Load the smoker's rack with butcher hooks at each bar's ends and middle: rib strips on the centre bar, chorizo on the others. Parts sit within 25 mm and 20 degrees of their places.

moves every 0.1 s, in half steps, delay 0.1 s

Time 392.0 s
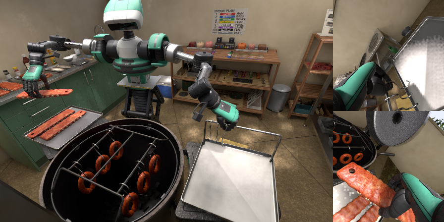C535 R334594440495600500497500400062t515505625i521581625m504581625r487581621l473579609e313553546 L552615378515594530409502542000t515457624i517447626m506456567r490459560l478460554e541572458

L498464497
L493454492i501507498m500500499
L491446489t501493498r500500499
L484442484l501500499
L475442480m500499499
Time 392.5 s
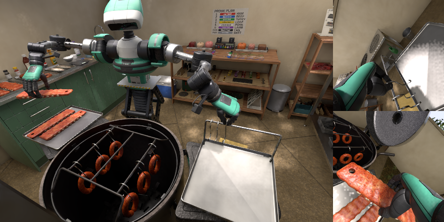C535 R334594440495600500497500400062t515505625i521581625m504581625r487581621l473579609e313553546 L551605376515594529409502542000t514457624i516447626m506456566r490458559l478460554e539570456

Rt499534495i501480497r500495500 L462444478500502500500i501507497r500499499
L452444481500504500500l500499499
L439446487499506503500
R502496499 L432446493496510505500t501492497m500500499r500500499e479474484
R508488491499500498500 L422448501495514507500i501508497e493474495
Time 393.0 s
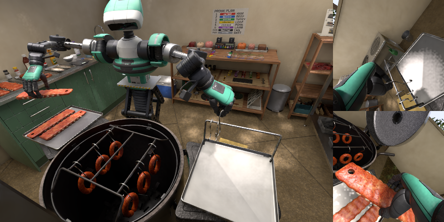C535 R334594440495600500497500400062t513504625i522581626m504581625r487582622l473579609e313553546 L540590371515595529410501544000t514457624i516448625m506455565r490457558l478459552e530565449

R520478479498502497500e499492491 L414450508493516508500t502492497e498464501
R537464460497504495500e510466457 L407452514493520511500e501460506
R552452442498504492500e518452439 L403452516491522512500t502491497i502509497m500500499r500499499l500500499e500462507
R561440430495504491500e525450428 L399454517492524514500t502489496i502511496e495470503
R565440425495504491500t502535496i499482497e530456425 L397454518492524514500e487476498
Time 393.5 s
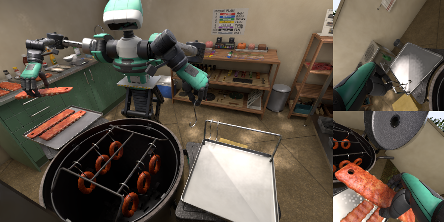C535 R341587432499600498495498400062t513504625i522580626m504581625r487582622l473579609e316547537 L517577373512597520418498558000t514457624i517448625m506455564r490458557l478459552e529556449

R565438425495506491500e537458423 L397452518492526514500t502489496m500500499r500500499e485478495
R565438425494506490500e542462425 L395452519490526515500e480480493
R565436425494504490500e547466429 L395452519491526517500i502511496e478472494
R564438426494504490500e551470429 L395452519490526515500e474468494
R565436428494506490500e555472431 L397450518490526515500e473462497
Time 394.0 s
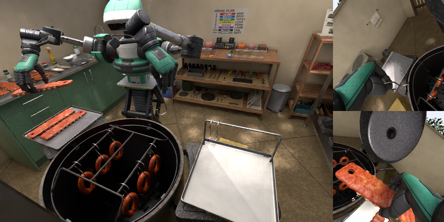C535 R358573411507600495491495401062t514504625i521580626m504581625r487582622l473579609e326537517 L489566377503599511434494575000t514456624i517448625m506455563r490457556l478459551e525550448

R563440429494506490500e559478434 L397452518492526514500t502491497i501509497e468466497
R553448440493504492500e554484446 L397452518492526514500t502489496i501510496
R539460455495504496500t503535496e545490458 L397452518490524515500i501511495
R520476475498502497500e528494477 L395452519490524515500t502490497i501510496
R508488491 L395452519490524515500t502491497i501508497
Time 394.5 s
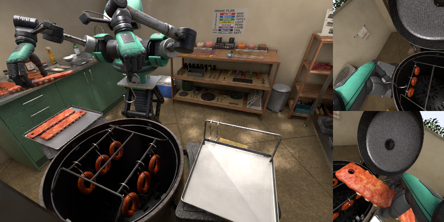C535 R373559394515598490486492401062t514504625i521581626m504581625r487582622l473579609e340532502 L462553380493600503454494589000t514456624i517449625m506455563r490457556l478459551e516542447

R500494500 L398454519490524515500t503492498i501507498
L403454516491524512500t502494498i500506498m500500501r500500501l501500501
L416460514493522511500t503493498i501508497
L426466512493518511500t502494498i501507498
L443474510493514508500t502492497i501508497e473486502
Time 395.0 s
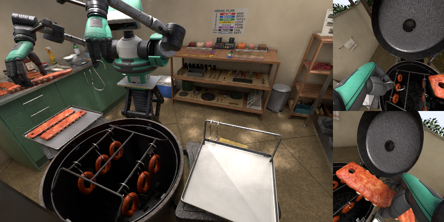C535 R374558393516598490486492401062t515504625i521581626m504581625r487581622l473579609e341532500 L435542384482598498474497597000t513457624i516447626m506455563r490457557l478459552e503538445

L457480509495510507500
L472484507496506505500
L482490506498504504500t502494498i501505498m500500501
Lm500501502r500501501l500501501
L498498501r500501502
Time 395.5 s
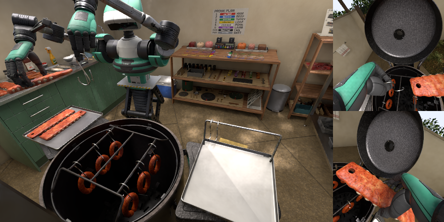C535 R374558393516598490486492401062t515504625i521581626m504581625r487581622l473579609e341531500 L425537386477597496483500599000t513457624i516448625m506455564r490457557l478459552e498535445

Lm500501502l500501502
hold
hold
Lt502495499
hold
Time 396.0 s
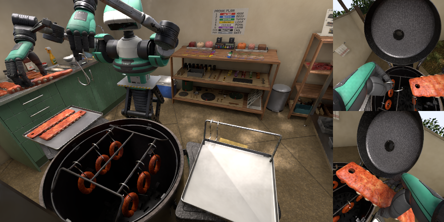C535 R374558393516598490486492401062t515504625i521581626m504581625r487581622l473579609e341532500 L424537386476597496483500599000t513457624i517447625m506456567r490458559l478460554e498535445

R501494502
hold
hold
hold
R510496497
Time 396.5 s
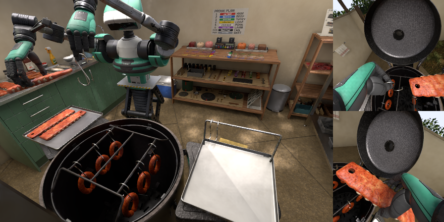C535 R374558393516598490486492401062t515504625i521581626m504581625r487581622l473579609e341531500 L424537386476597496483500599000t513457624i517447625m506456567r490458559l478460554e498535445

R518498492502496499500
R528498484503494501500
R533498481503494501500
R535496484502496499500
R532496491
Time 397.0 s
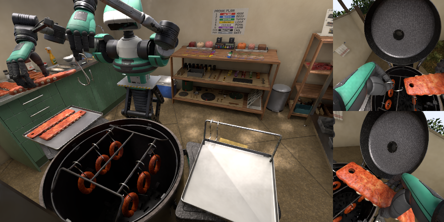C535 R379558390516598492489494401062t515504625i521581626m504581625r487581622l473579609e346532496 L424537386476597496483500599000t513457624i517447625m506456567r490458559l478460554e498535445

R531494498500498500500
R526496501
R517504502
R505512501
R498518501
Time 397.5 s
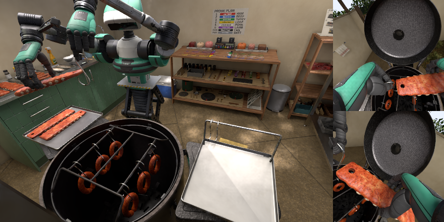C535 R386559388516598493491494401062t515504625i521581626m504581625r487581622l473579609e350532493 L424537386476597496483500599000t513457624i517447625m506456567r490458559l478460554e498535445

R497520502
R495520503
R497516502e495502503
R499508503e499498503
Re501496502
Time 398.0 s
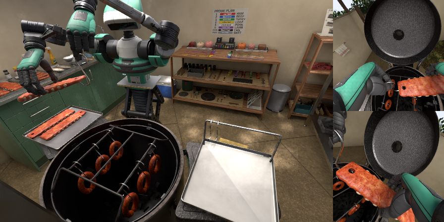C535 R386564388516598493491494401062t515504625i521581626m504581625r487581622l473579609e347534494 L424537386476597496483500599000t513457624i517447625m506456567r490458559l478460554e498535445

hold
hold
R503504501500498496500
R507512500500498488500
R512528500500496477500
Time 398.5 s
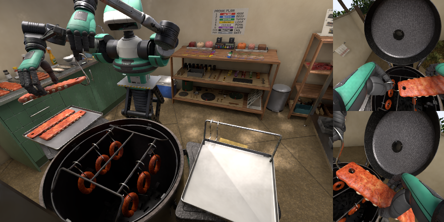C535 R386565388517598493491494401062t515504625i521581626m504581625r487581622l473579609e347534494 L424537386476597496483500599000t513457624i517447625m506456567r490458559l478460554e498535445

R513538499502496467500
R514546501500498461500
R517544502498500460500
R520542502497502458500
R523542500497502458500e472550507
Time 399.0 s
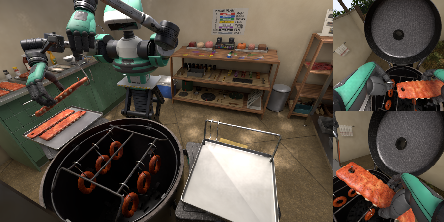C535 R391576388545589493492497400062t515504625i521581626m504581625r487581622l473579609e339545494 L424537386476597496483500599000t513457624i517447625m506456567r490458559l478460554e498535445

R528540500497500458500e479550503
R531538501498500460500
R531536501499500459500
R535532501498500457500
R537532500497502458500
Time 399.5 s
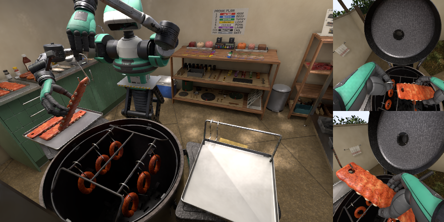C535 R400586388574567491490498401062t515504625i521581626m504581625r487581622l473579609e334559495 L424537386476597496483500599000t513457624i517447625m506456567r490458559l478460554e498535445

R539528500498502460500
R544526500499500459500
R546524499498500460500
R545520497497502463500
R545516497498502464500
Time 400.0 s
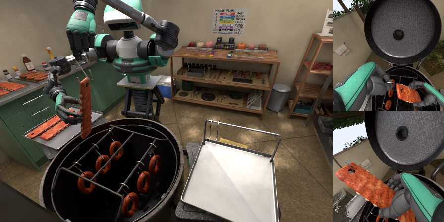C535 R412593387593535490489500401062t514504625i521580626m504581625r487581622l473579609e335578494 L424537386476597496483500599000t513457624i517447625m506456567r490458559l478460554e498535445

R544512496496500470500
R539510496496500477500i499481497r501494499
R532504495497500483500
R526502497497500488500
R515500498
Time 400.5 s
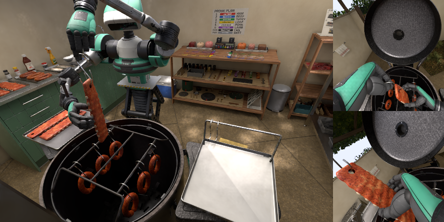C535 R422595386599511489488500401062t514504625i521580625m504581625r487581622l473579609e344595493 L424537386476597496483500599000t513457624i517448625m506456567r490458559l478460554e498535445

hold
hold
hold
R501498502t501518499i500490499m501495499r500497500
Rt500499500i500499500m500499500r500499500
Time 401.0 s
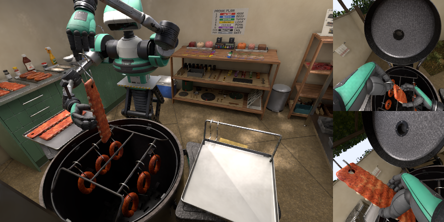C535 R424595385599508488488499401062t514504625i521580625m504581625r487581622l473579609e346597492 L424537386476597496483500599000t513457624i517448625m506456567r490458559l478460554e498535445

Ri500501500m500501500r500501500l500501500
Rt501500500i500502500m500502500r500502500l500502500
Rt502501501i500503500m500503500r500503500l500503500
Rt501500501i500503500m500503500r500503500l500504500 Lt502494498
Rt502493500i500513500m500513500r500512500l501508500 Lt502493498i501507498
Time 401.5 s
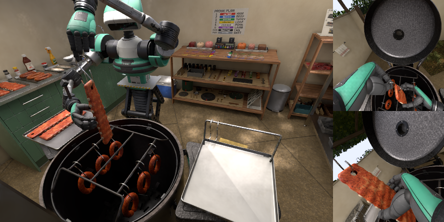C535 R425595385599508488488499401069t513499624i520584626m504584625r487584622l473581609e346597492 L424537386476597496483500599000t514456624i517448625m506456567r490458559l478460554e498536445

Rt502491499i500513500m500513500r500513500l500512498 Lt502492497i501508497m500499499r500500499l501499499
Rt501494500i500509500m500509500 Lt502492497i501509497m500499498r500499498l501499498
Rt501500500l499508497 Lt502490496i502510496m500499497
R492500502t500504501e497498502 Lt502489496i502510496r500499498l500499498
R479498503t500505500e491498508
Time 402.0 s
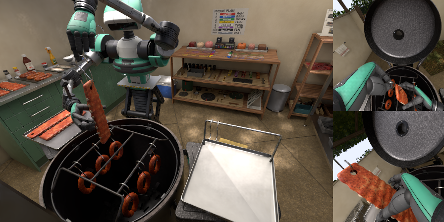C535 R424595385599508488488499401089t515493625i521596626m504596626r487597622l472595607e346597492 L424537386476597496483500599000t513455624i517449625m506455564r490457557l479459552e498536445

R457496506t500503500e482498513 Lm500500499
R435494512499498503500e471498521
R418492515499498510500e461486525
R412490516499496522500e457468522
R410486520497492534500e455450521 L499496503499502498500
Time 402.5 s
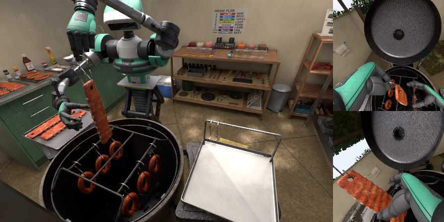C535 R409594387599513489489498401085t515497625i521596626m504596626r487597622l472597606e340595496 L424537386476597496483500599000t513455624i517449625m506455563r490457556l478458551e498536445

R403486524496490546500e455438519 L501500502
R398486524497488555500e460432518 L502506499499504494500
R397486525496488558500e468434516 L501512497496510489500
R398488527497488559500 L498522497493516483500
R398486527497488559500 L497528495492520479500
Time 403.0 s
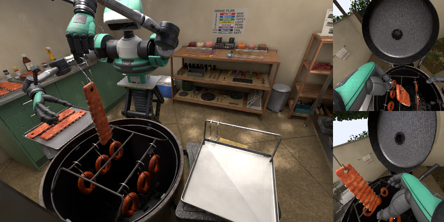C535 R383593393584554497501493400085t515497625i521596626m504596626r487597622l472597606e329580502 L424540385482598495489503599000t513455624i517449625m506455563r490457556l478458551e498536444

R399488526497486559500 L498536492490522475500t504490496
R399488526497486559500 L497536490489522474500
R401492529496486560500e488450511 L496542489491520477500
R403498535495484559500 L493548488493516483500
R412506544493478555500 L493558483496510489500e505520493
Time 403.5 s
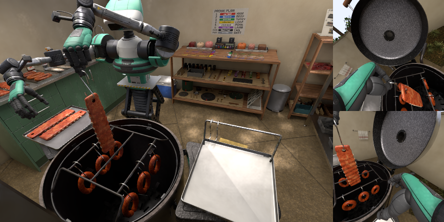C535 R354592400545589503517494402085t515497625i521596626m504596626r487597622l472597606e325567505 L424551382501599489509510599000t513456624i517449625m506455563r490457556l478458551e498539443

R427516554491470549500 L491564480496506493500e505520493
R445530564490460543500t500501500r500499500 L488578475e503532489
R462546578489452534500t500507501i500497501m500498500 L486592471e496542486
R482552584489444525500t500502500i501500500m501500500 L484596468e496538489
R498562589491440517500t500507501i500497500m500498500 L483600466e491542489
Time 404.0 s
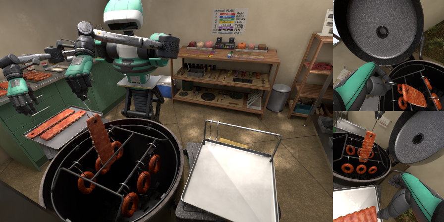C535 R337600417508600501550497414080t515500625i521595626m504596626r487597622l472597606e319565517 L421572375506599487513512598000t513456624i517449625m506455563r490457556l478458551e498547440

R511564588494440513500t500497499i500502499m500501500 L483600466e487544489
R515562586494440510500i500501499 L484602468e482544489
R516560576495448507500 L487600466t505489496e481542490
R514558561498458504500 L485600467e478542494
R511562542499472503500t500499500 L486596469e474542494
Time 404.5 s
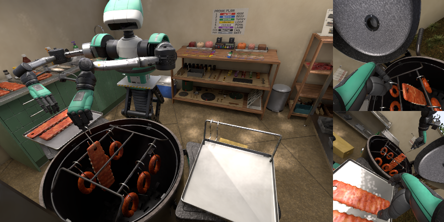C535 R339616438498600496586500449083t515498624i521596625m504596626r487596622l472597606e314571532 L417599366506599488514512598000t513456624i517449625m506455563r490457556l478458551e494558438

R504562523500484500500 L486584471e473534497
R503554512500492500500 L488572472
R502532503 L488556472
R501514502 L492540470
L492526470
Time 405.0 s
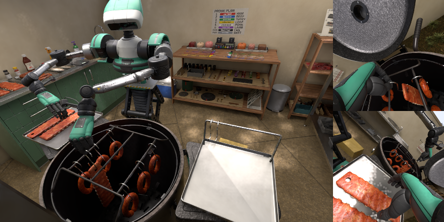C535 R340629442498600495591500459084t515497624i521596625m504596626r487596622l472597606e313575535 L413620359506599488514511598000t514456624i517449625m506455563r490457556l478458551e487568437

L492514474
L494506482
L497502490
hold
hold
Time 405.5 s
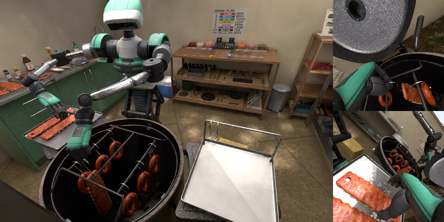C535 R340629442498600495591500459084t515497624i521596625m504596626r487596622l472597606e313575534 L412624353505599487514512598000t514456624i517449625m506455563r490457556l478458551e480571438

hold
R501498502
hold
L501494502
hold
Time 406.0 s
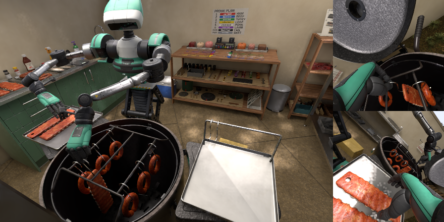C535 R340629442498600495591500459084t515497624i521596625m504596626r487596622l472597606e313575534 L412624353505599487514512598000t514456624i517449625m506455563r490457556l478458551e480571438

hold
hold
hold
hold
hold
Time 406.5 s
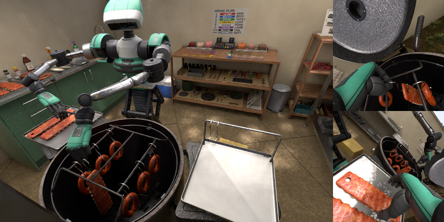C535 R340629442498600495591500459084t515497624i521596625m504596626r487596622l472597606e313575534 L412624353505599487514512598000t514456624i517449625m506455563r490457556l478458551e480571438

hold
R503512501 L504500500
R504526502 L510506497500504500500
R505544501 L517514490500506500500
R507556500 L524516486500506500500
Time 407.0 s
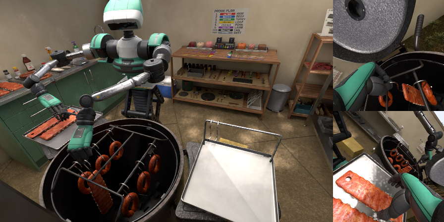C535 R341634442498600495591500459084t515497624i521596625m504596626r487596622l472597606e314577534 L414626352505599487516512598000t514456624i517449625m506455563r490457556l478458551e481572438

R507556500 L532510484500504500500
R507546500 L537504483
R511528498 L531504486498502501500
R514512496 L521510492
R518502494500502500500 L511520496
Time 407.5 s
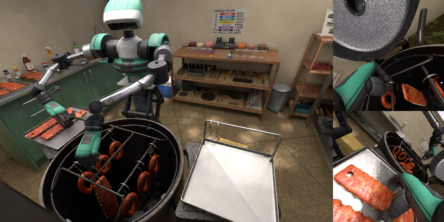C535 R342644442498600495591500459086t515495624i521596625m504596626r487596622l472597606e314580533 L421629348505599487519512597000t514456624i517449625m506455563r490457556l478458551e485574437

R515502494t500503501 L504528500
R503504498t500504501 L497532502
R493506504t500503501i500496501m500498500r500497500l501498501 L493528504t503490496
Rt500501500i500494500m500496499r500495500l501496502 L491520505
Rm500496500 L494514506t502493497i501507497e492500498
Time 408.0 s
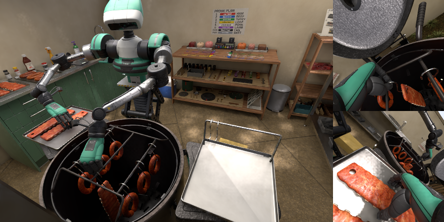C535 R344646441498600496591500458082t515497625i521594626m504595626r487595622l472596606e315580532 L421636348505599487519512597000t514456624i517449625m506455563r490457556l478458551e484577438

Ri500496500m500495500r500495500l500496502 L496512505t502499500i500502500m500501505r500502503l501502503
Ri500495500m500495500r500495500l500497501 Lt502505500i499496500m500500506r500501503l501502506
Ri500494500m500495500r500495500l500496501 Lt502510501i498491500m500500506r500502507l500501504
R500500500m500495500r500495500l500495501 Lt502512500i498488499m500500506l500501502
Ri500495500m500495500r500495500l499497500 Li499490500m500500502r500500504l500500502
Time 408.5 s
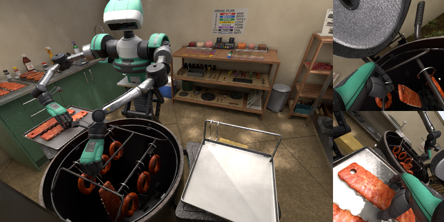C535 R344645441498600495591500459075t515496624i521585625m504588625r487587622l473587610e315581532 L420638349505599486519512597000t515463624i516443625m506455569r490459562l479460556e484577438

Ri500495500m500495500r500495500l499500499 Lm500500502r500500502
Ri500499500m500495500r500495500l499502498 Lm500500502r500500502l500500503
Ri500501500m500495500r500495500 Lm500501503
Rm500495500r500495500 Lm500500501
Rt500509501i500496500m500499500r500499500l500497499 Lm500501501
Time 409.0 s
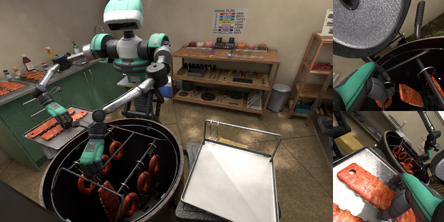C535 R344646441498600495591500459071t515496624i521583625m504581625r487580622l473584609e315581532 L420638349505599487519512597010t515470624i516436625m506456574r490459565l478461559e484577438

Rt500524501i500488499m500496499r500497500l500494500
Rt501538499i500481498m500493498r501496499
Rt501539497i500482497m500490497r501494499
Rt502538497i499480497m500489498l500498500
Rm500489498r500494499l500498500
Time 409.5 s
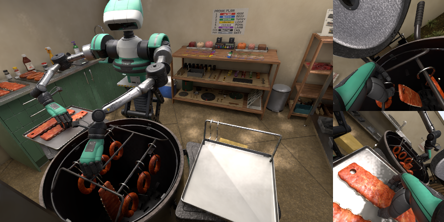C535 R343646442498600496591500458063t515502625i521580625m504580625r488579622l472579609e315581532 L420638349505599486519512597009t515471624i516436625m506457574r490459566l478461559e483577438

Rr500494499 L502500499
Rr500494499
Rt501536496
hold
hold
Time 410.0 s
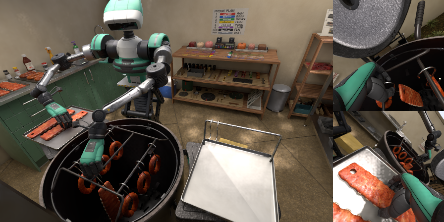C535 R344646442498600496591500459062t515502625i520579625m504579625r487578621l472577609e315581532 L420638349505599487519512597009t515471624i516436625m506457574r490459566l478461559e483577438

hold
hold
R500488500 L499486503
R500474500 L499468503
R500448500 L501442506
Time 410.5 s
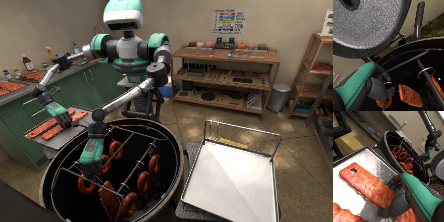C535 R344645442498600496591500459062t516502625i520579625m503579625r487578621l472577609e315581532 L420637349505599486519512597009t515471624i516436625m506457574r490459566l478461559e484577438

R501428502500502500500 L507424512502498499500
R498412501498510501500e493468516 L524424521502496496500
R497412502500520500500e492466523 L542434529502494496500
R491420501499534498500 L562440536504490495500
R490430499499546498500t499535496i500481496m501490498 L578442543505488493500
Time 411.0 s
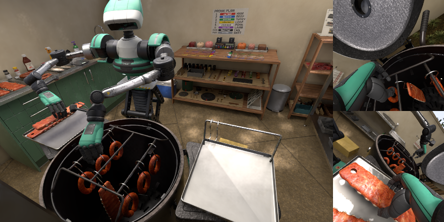C535 R343626441497600496586500450062t516502625i520579625m503579625r487578621l472577609e313575535 L426620353507599488515511598009t515471624i516436625m506457574r490459566l478461559e492570437

R487436498500552500500 L584444546507488492500e577462513
R487438498500554500500 L587444547507486492500
R486440499499554498500 L587442547507486492500
R488442500499554498500 L587446547507486492500
R487440498500556500500 L586444545507486492500
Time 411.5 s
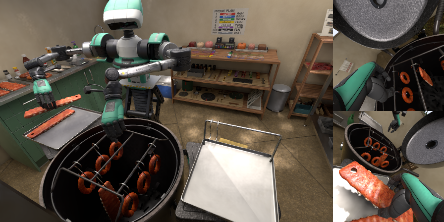C535 R339611441496600497553500415062t516502625i521579625m504579625r487578621l472577609e312569543 L448605365515599493504507600009t515471624i516436625m506457574r490459566l478461559e512561441

R487440498500556500500 L589446546507486492500
R487442498500554500500 L589448543507484492500
R488444500500550500500 L593450541507482492500
R490454499500540500500 L596456535508476491500
R493466500500528500500 L602464529507472492500t500498500i500502500e540488530
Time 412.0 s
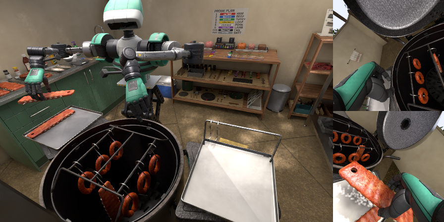C535 R335597440495600499508500400062t516502625i521579625m504579625r487578621l472577609e312566545 L471591377521598500490503599009t515471624i516436625m506457574r490459566l478461559e528557448

R496482498500514500500 L606474520507464492500e534490527
R500492500 L609484513507458492500t500493498i500506498m500500498r500500499l500500499e526496522
R500494500 L609494502506452494500t500501500i499500500m500499500r500500501l500500501
L609506493504446495500t500497499i500503499m500500499r499500500l501500500
L605512486504444495500t501495499i501506499m500500497r500500497l501500498
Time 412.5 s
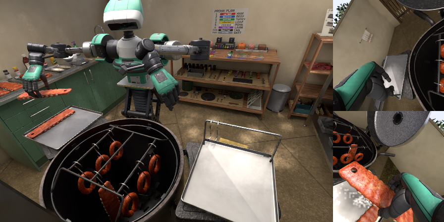C535 R334594440495600500499500400062t516502625i521579625m504579625r487578621l472577609e312565543 L499587380524596513455499589005t515467623i515439625m506457574r490459566l478461559e537556455

L603516482503444494500t500501501i500500501m500500501r500501500l501500500
L601518483503444494500t500501501i500499501m500500501r500500501l500500501
Rt498535496 L601518483501446495500t500497499i500503499m500499500r499500500l500501500
L596520486502452496500t500501500i500498500m500500501r500500501l500500501e489496493
Re500492500 L587524491502460496500e492500493
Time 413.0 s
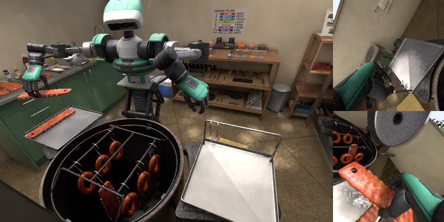C535 R334594440495600500499500400062t515502625i521579625m504579625r487578621l472577609e312565543 L525591377518595526418500557000t516464623i516443624m506456573r490460565l479461559e536558454

L579534496500472496500t499504501i499496501l500500501e503510501
R501492502500502500500 L571544503498484497500
L554542506499494498500
L535528505500498500500
R500496500 L515512503
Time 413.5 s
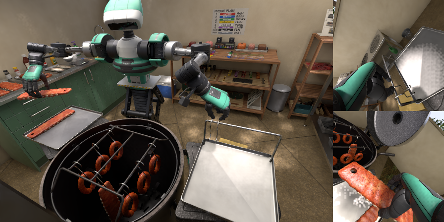C535 R334593440495600500498500400062t514502625i521579625m504579625r487578621l472577609e312564544 L542600376515594530409501542005t515468624i515439625m506457574r490460566l479461560e537560455

hold
L500500500
hold
L501502502
Rt501535497i500482497r500495500 L503510505
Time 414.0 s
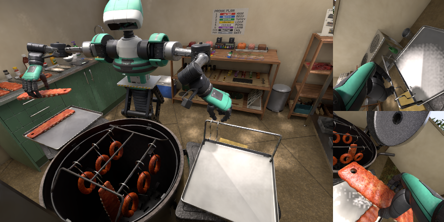C535 R334594440495600500498500400061t514502625i521579625m504579625r487578621l472577609e312564543 L543601376515594530409501542005t515468624i515439625m506457574r490460566l479461560e538561455

L505520509
L507532512
L507542512
L509546516502500499500
L509544516
